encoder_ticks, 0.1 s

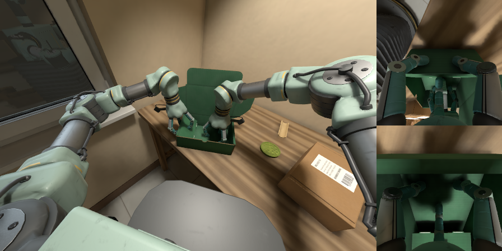R joints 108 1 -128 76 -79 71 66, 537 10 17, -1 0 -100, -91 42 1, 62, tips 0 -39 146, 34 20 147, -34 19 146. L joints 79 42 -71 102 -127 111 58, 506 176 62, 3 -22 -98, 81 57 -11, 54, tips 0 38 145, 31 -14 144, -28 -17 144. Torso joints 257. Base. Camera 103 26 496, 68 20 -70, 29 -96 0
3279,2059,594,2918,1150,2860,2798,62,0,-39,146,34,20,147,-34,19,146,2946,2526,1240,3208,606,3315,2708,54,0,38,145,31,-14,144,-28,-17,144,257,0,0,2048

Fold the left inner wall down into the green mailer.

3274,2060,592,2921,1147,2852,2805,63,0,-39,146,34,22,148,-34,20,147,2963,2500,1198,3201,573,3337,2717,71,0,46,146,40,-22,146,-40,-23,146,256,0,0,2048
